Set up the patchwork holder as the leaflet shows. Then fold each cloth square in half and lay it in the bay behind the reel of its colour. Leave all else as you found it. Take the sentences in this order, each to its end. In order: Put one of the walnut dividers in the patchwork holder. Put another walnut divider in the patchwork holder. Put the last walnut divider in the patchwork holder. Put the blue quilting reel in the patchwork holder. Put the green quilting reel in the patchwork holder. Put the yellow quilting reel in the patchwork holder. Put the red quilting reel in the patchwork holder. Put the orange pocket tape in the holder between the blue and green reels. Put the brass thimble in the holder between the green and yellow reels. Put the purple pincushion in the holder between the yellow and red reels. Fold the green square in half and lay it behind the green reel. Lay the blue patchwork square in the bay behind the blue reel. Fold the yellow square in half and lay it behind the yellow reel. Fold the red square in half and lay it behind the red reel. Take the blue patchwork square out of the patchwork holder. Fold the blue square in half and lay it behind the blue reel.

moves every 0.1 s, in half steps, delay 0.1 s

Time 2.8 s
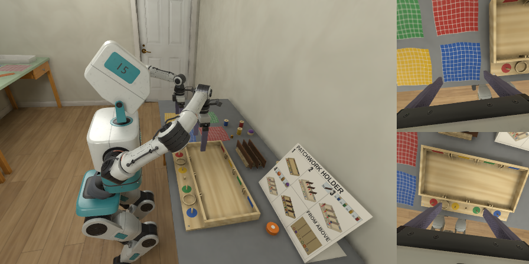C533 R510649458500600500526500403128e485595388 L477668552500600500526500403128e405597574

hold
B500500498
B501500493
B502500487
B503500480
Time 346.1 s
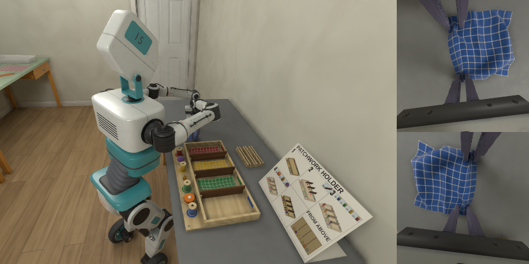C533 R506704548500600500599500512028e523615477 L502704585500600500401500488014e432624559

hold
hold
hold
R500500500500500500514 L499500498501500502513
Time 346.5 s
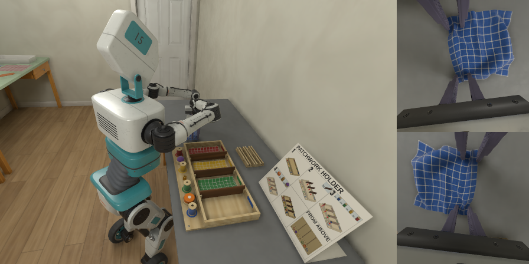C533 R506704548500600500599500512028e523615477 L502704585501600500401501488029e432624559

hold
R500498500 L500498500
hold
hold
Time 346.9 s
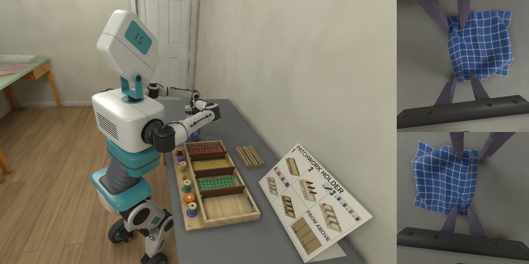C533 R506703548500600500599500512042e523615477 L502703585500600500401500488042e432624559

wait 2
R500498500 L500498500
R500496500 L500496500
R500496500 L500496500
hold
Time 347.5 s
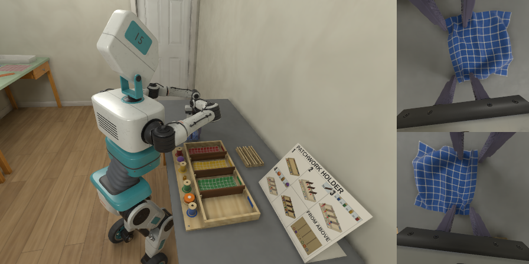C533 R506703548500600500599500512042e523615477 L502703585500600500401500488042e432624559

hold
R500490500 L500490500
R500480500 L500480500e495482502
R497470499 L498470501e494478505
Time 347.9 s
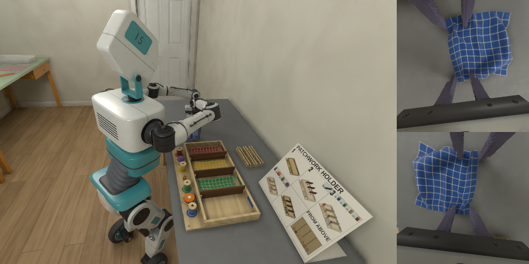C533 R506702548500600500599500512042e523615477 L502702585500600500401500488042e432623559

R494466501e497474499 L494464501e489480509
R488464499e497482503 L486464498e479476516
R481462497e496474500 L479462498e470472522
R474466496e494474501 L474466496e464474523
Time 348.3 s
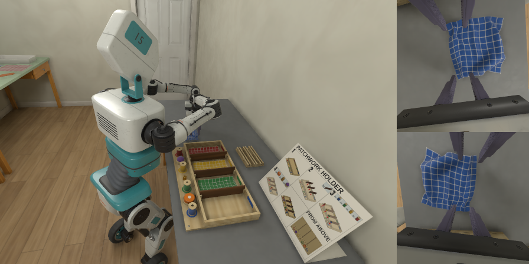C533 R505695548500600500599500512042e523610477 L500695585500600501401500488042e429618561

R468466497 L470468496
R464470494 L465470496
R465470496 L464470494
R470474496 L467472495
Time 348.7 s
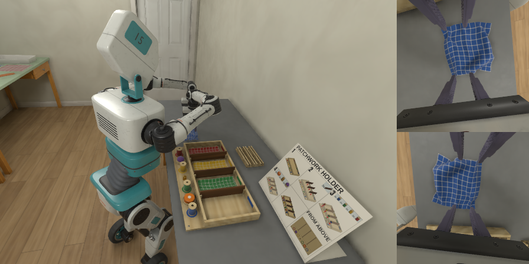C533 R497687547500600501599500512042e522604477 L493687584500600501401500488042e419612568

R472476497 L472476497498500501500
R479482496 L481482497
R486488498 L488490497
R493494499 L493494499
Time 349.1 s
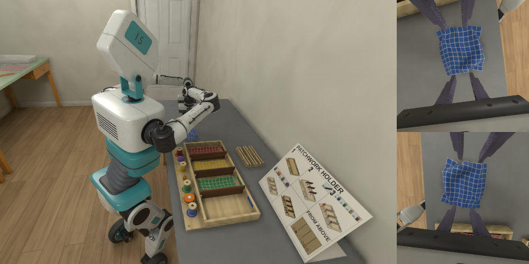C533 R492682546500600501599500512042e521602477 L488682583500600500401500488042e414609570

hold
hold
hold
hold
R504504500 L497504499
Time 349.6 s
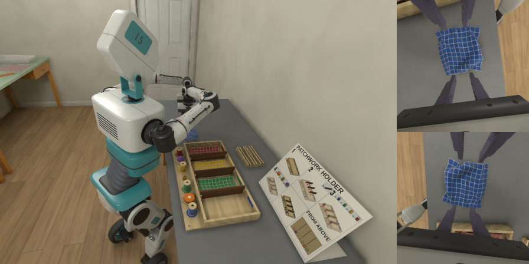C533 R491681546500600500599500512042e520602477 L487681583500600500401500488042e413609570

R507506501500500500494 L493506499500500500494
R512510501 L488510499
R516514502500500500485 L482514499500500500485
R525522502 L475522498
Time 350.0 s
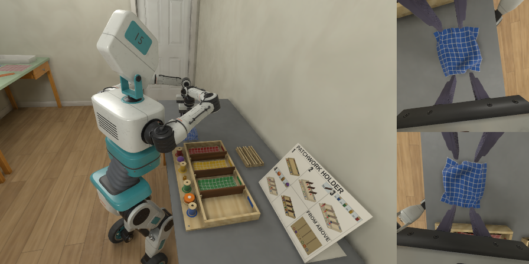C533 R493683546500600500599500512038e521602477 L485683583500600500401500488042e412610571

R530528504500500500488 L471528498500500500474
R537532505 L463532497e464504512
R542534505500500500491 L459534496500500500491
R542538505 L459536496
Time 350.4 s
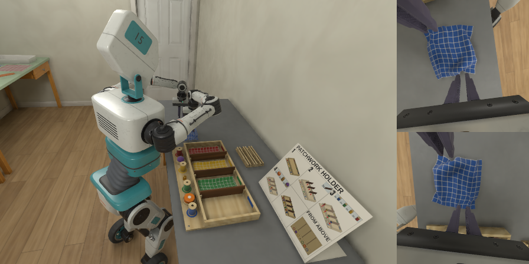C533 R501689547500600500599500512006e523606477 L478689582500600500401500488006e405611573

R539540504500500500495 L462540497498500501495
R528540503e500518504 L471540498
R516538502 L481540497
R507530501 L490532498
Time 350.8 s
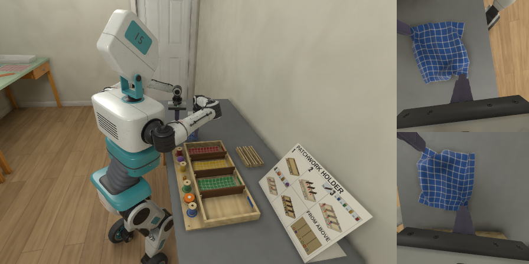C533 R508699548499600500599501512000e524612477 L470699582500600500401500488000e397615576

R504524500 L497524499
R501518502 L500516500
R498512501 L501512502
R500508500 L501510502
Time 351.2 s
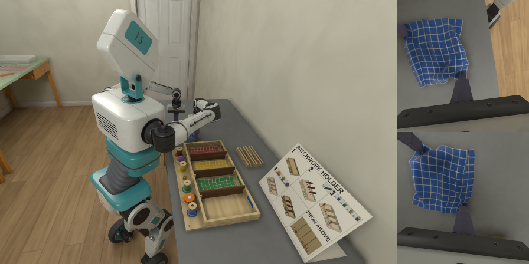C533 R508703548499600500599501512000e523615477 L470703582500600500401500488000e397617576

R500510500 L500510500
R500508500 L501508497
R500506500 L500506500
L497506503
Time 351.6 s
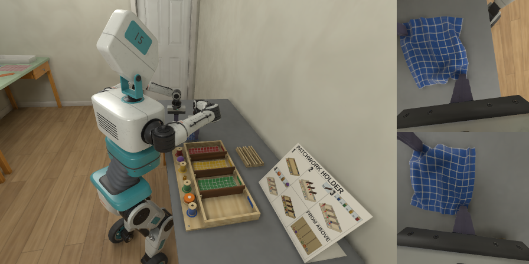C533 R508704548500600500599500512000e523616477 L470704582500600500401500488000e398618576

L494504505
L487504510
L482504514e487496501
L480504518e486494502
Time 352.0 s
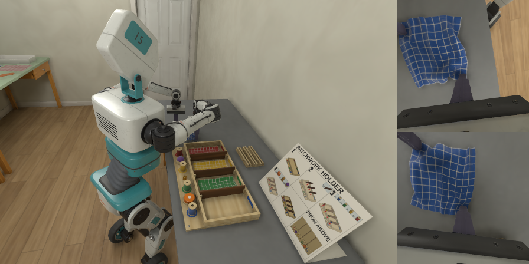C533 R508704548500600500599500512000e523616477 L468704583500600500401500488000e396618576

L480504518
L481504515
L484504514
L487504510
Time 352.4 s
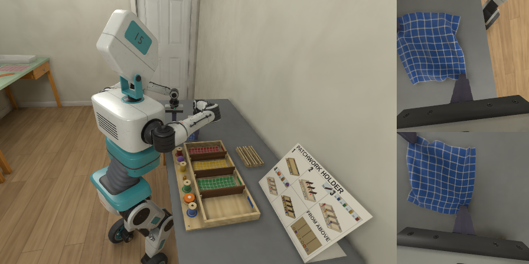C533 R508704548500600500599500512000e523616477 L465704586500600499401500488000e393617576

L491504509
hold
hold
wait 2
R500500500 L495500504
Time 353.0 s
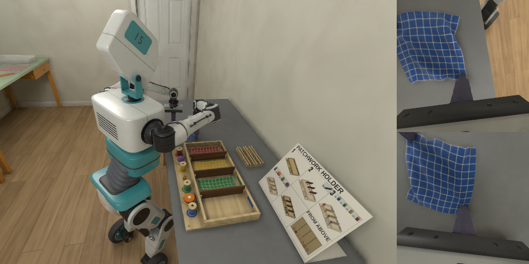C533 R508704548500600500599500512000e523616477 L464704587500600499401500488000e392618576

R500494500 L495494504
R500486500 L498486501
R500478500 L502476499
R497470499 L504468500501500497500
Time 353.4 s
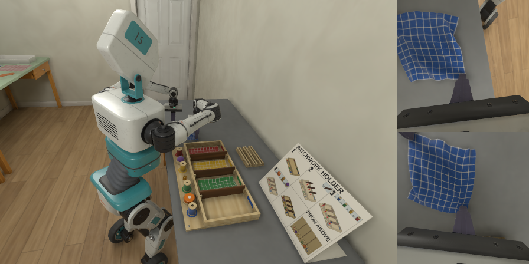C533 R508702548500600500599500512000e524615477 L464702587500600500401500488000e392616576

R491464500 L509464500
R474468501 L527470501500500496500
R454478501 L549478502
R436488500e479482516 L566490501500500496500
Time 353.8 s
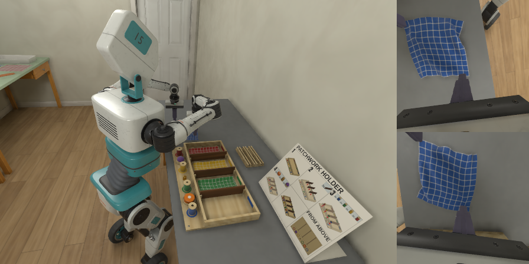C533 R504696548500600500599500512000e524612477 L468696588503600500401503488000e392615576

R428496500 L575498501
R421500500 L580500503503500497500e574500480
R421500500 L582500503502500495500
R423500499 L580498503
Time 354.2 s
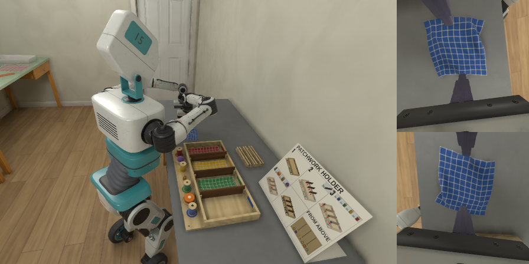C533 R486695548500600500599500512000e517609482 L487695588505600500401505488000e411615572

R426500500 L576502503500500496500
R432504500e462494523 L571504503502500495500
R441510500 L561508503502500495500
R459520501 L543518503502500495500
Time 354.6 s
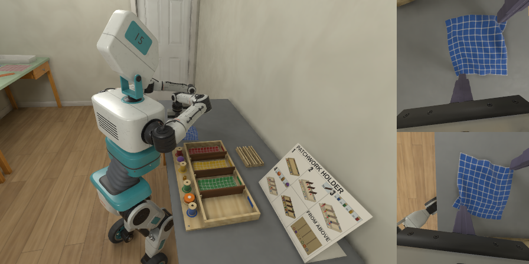C533 R473695548500600500599500512000e511608485 L501695588508600500401508488000e423618565

R477530502 L525530502502500495500
R492530501 L512530503
R497524499 L503524501
R500518500 L500518500
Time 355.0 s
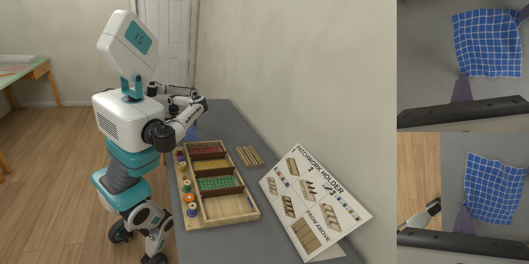C533 R468701548500600500599500512000e507612488 L506701588510599501401510488000e429623561

R500514500 L501514502
R500512500 L501512502
R502510499 L500510500
R502508499 L500508500
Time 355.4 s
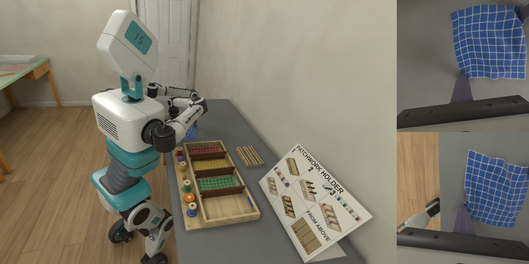C533 R468704548499600500599500512000e507614488 L506704588510599501401510488000e430625561

R500506500 L500506500
R499504498 L503506501
R498504496 L505506502
R497504493 L511506504
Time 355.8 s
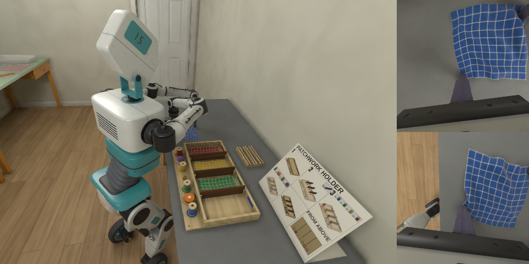C533 R468704548500600501599500512000e507614488 L506704588510599501401510488000e430625560

R494504487 L514506507
R493504485 L515506509
R494504487 L517506508
R494504487 L516506506
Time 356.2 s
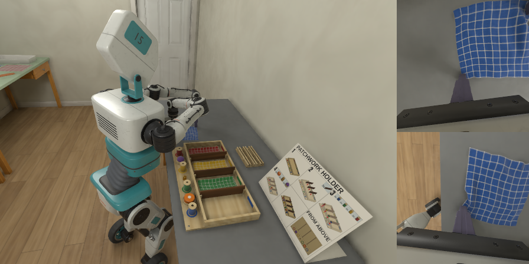C533 R467704546500600501599500512000e508613487 L509704590510600501401510488000e436626555

R495504489 L513506505
R496504491 L511506504
L508506503
hold
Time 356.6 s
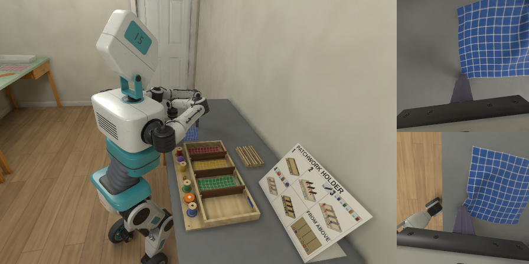C533 R466704545500600501599500512000e509613487 L510704591510600501401510488000e440627550

hold
R498504496
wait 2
R499502498 L505502502
R499498498 L505498502
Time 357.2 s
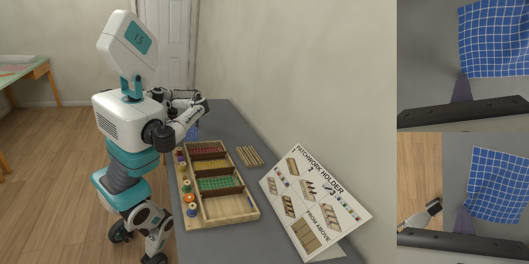C533 R466704545500600501599500512000e509613487 L510704591510600501401510488000e441627549

R499492498 L503492501
R500486500 L501484502
R500478500 L498476501500500500500
R502472499500502500510e499476498 L497472499499502503510
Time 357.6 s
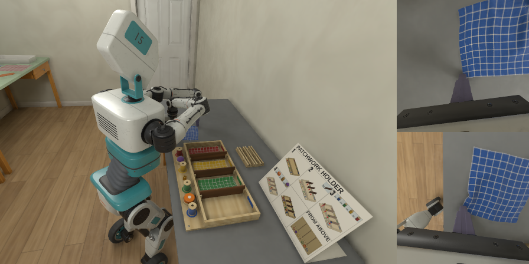C533 R466702545499600500599500512000e509611487 L511701591510599501401510488000e440626551

R509468500499502498508 L488468497500502504509
R519468503499502498518 L477466493499502503519
R529470507 L463470495499502503500
R536474508500502500525 L455474492499502503521
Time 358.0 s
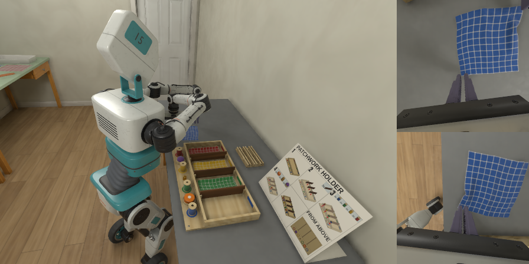C533 R469695545500600500599500510006e510607486 L507695590508600501401508490010e436622556

R543476507500504500500 L451478489500502504500
R543478509500502500532 L451480489500504504513e447470533
R541482508500502500500 L453486488497504503500e455474527
R538488507 L458488488497502503500e459480521
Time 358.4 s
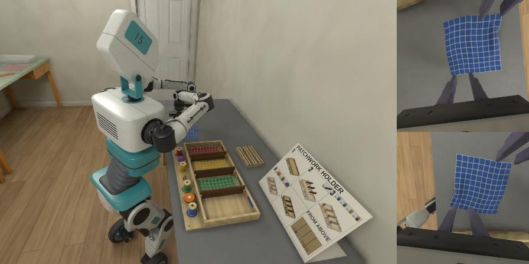C533 R479690547500600500600500509038e514605483 L497690588505600501400506492038e422616566

R534494507500502500500 L463494490498502505500
R529498507500504500500 L468498492
R521502504 L474502496500502504500
R517502503500502500500 L481502497500502504500
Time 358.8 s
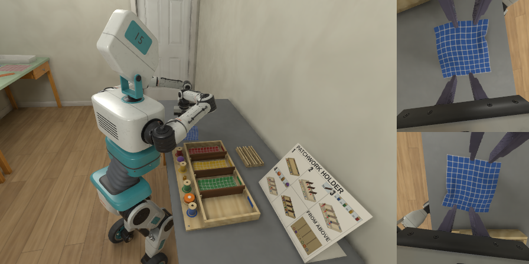C533 R485689548500600500600500507038e516605481 L489689586503600501400503493038e414613570

R512502503500502500500 L488502497497504503500
R507502501500502500500 L490502498499502503500
L495502498499502503500
hold
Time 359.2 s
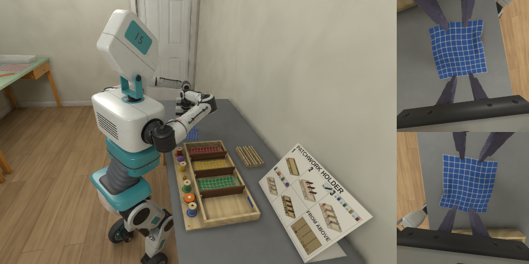C533 R488689548500600500600500505038e517606481 L486689586500600500400500495038e413613571

R500500500 L500500500500500500500
L500500500
hold
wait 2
R496502500 L496502500
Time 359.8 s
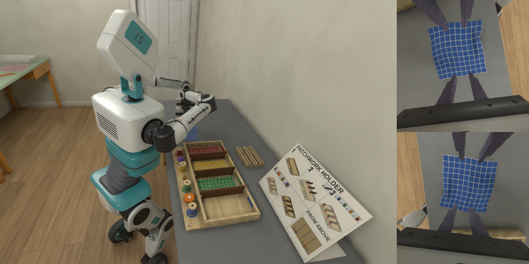C533 R488689548500600500600500505038e517606481 L486689586500600500400500495038e413613571

R491504500500500500494 L491504500500500500494
R483508497 L483508501
R476510495500500500484 L476510500500500500484
R467514495 L464514498
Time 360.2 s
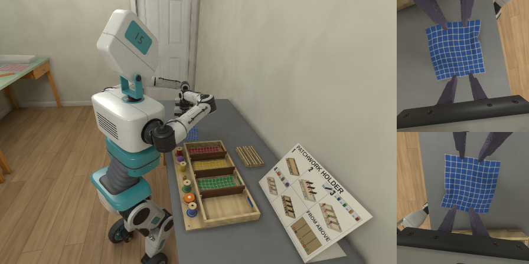C533 R485690548500600500600500505038e517606481 L483691586500600500400500495025e411613572

R457518493500502500472 L455518498500500500488
R450522492e478500514 L449522499
R448524492500500500490 L446524498498500501491
R451526493 L451526498
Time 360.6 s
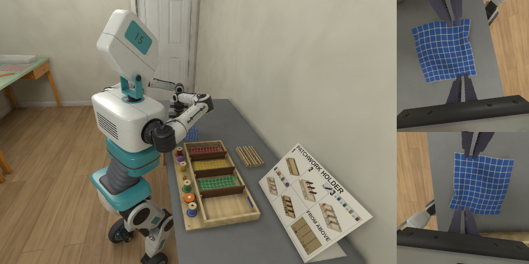C533 R475695546500600500600500505000e513607484 L473695586500600500400500495000e401614575

R459528492 L460528498
R476530495 L475530498
R490528498 L489528500e494506501
R498520501 L498520501e502498499
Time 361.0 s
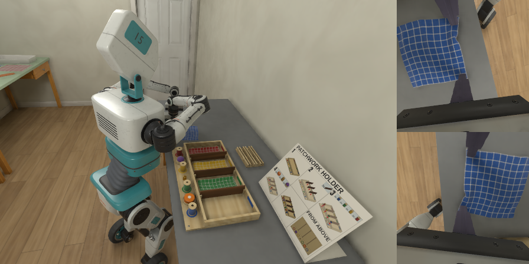C533 R468701545500600500600500505000e509610487 L466701585500600499400500495000e393617576

R500512500 L500512500e504504500
R500510500 L500510500e500508500
R500510500 L501510502e500506500
R500508500 L500510500e502502499
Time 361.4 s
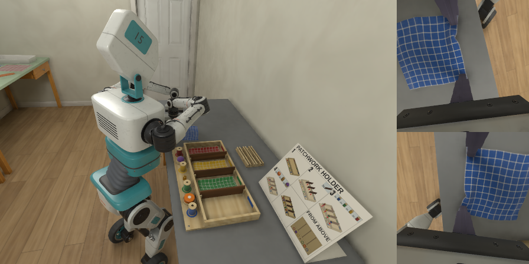C533 R468704545500600500600500505000e509612487 L466704586500600499400500495000e394618576

R500506500 L500506500
hold
R499504498 L499504503500500500500
R499504494 L498504505
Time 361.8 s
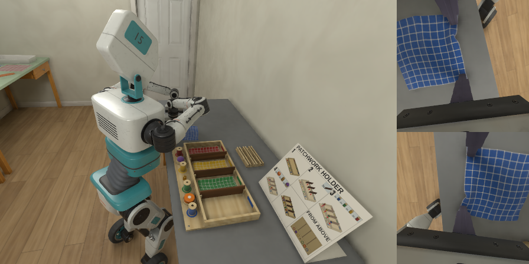C533 R468704545500600500600500505000e509613487 L466704586500600500400500495000e394617576

R499504492 L496504511
R498504490 L494504511
R498504490 L495504509
L496504506
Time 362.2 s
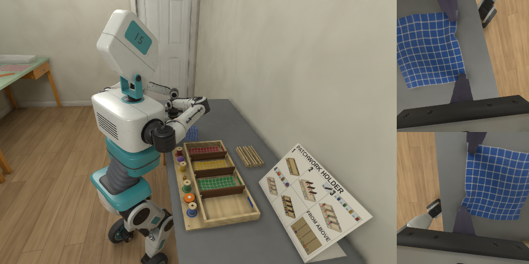C533 R467704544500600501600500505000e509612487 L465704587500600499400500495000e393618576

L496504506
hold
hold
hold
R500500496 L497500503
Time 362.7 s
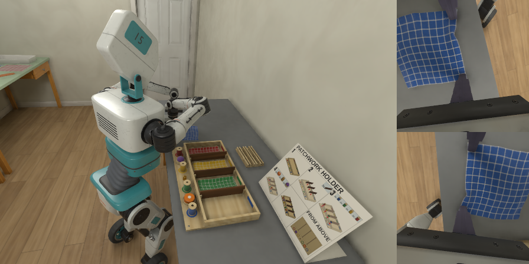C533 R467704544500600501600500505000e510612487 L465704587500600499400500495000e393618576

R500494496 L497494503
R501482497 L499482503
R503470501500500500510 L504470498500500500510
R515464504500500500509 L518464496500500500509
